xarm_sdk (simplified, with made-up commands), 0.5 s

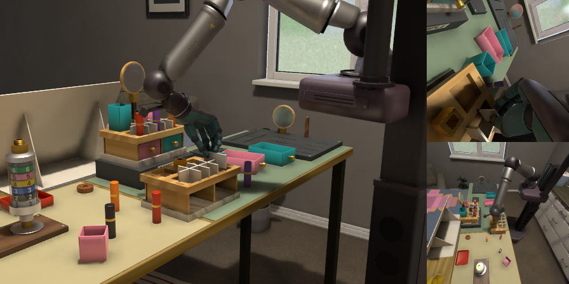R 343 291 116, -42 -15 -90, 32 -95 1, 0, tips 15 39 124, 21 54 125, 4 52 126, -12 47 121, -28 49 109. Base. Camera -599 1088 452, 73 -64 -24, -65 -76 1
arm.set_servo_cartesian([342.8, 291.1, 116.2, 179.3, 26.3, 18.4])
arm.set_gripper_position(0)
arm.move_thumb(15.3, 39.2, 124.1)
arm.move_index(20.7, 53.8, 125.3)
arm.move_middle(3.5, 52.4, 126.3)
arm.move_ring(-12.3, 47.1, 120.8)
arm.move_little(-28.0, 49.3, 109.4)
base.move(0.0, 0.0, 0.0)

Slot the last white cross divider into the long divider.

arm.set_servo_cartesian([342.5, 290.9, 111.5, 179.5, 25.1, 18.5])
arm.move_thumb(15.6, 54.6, 118.1)
arm.move_index(20.0, 43.2, 120.8)
arm.move_middle(4.6, 45.9, 123.2)
arm.move_ring(-11.8, 46.2, 120.8)
arm.move_little(-27.8, 50.1, 109.4)
base.move(0.0, -0.1, 0.0)
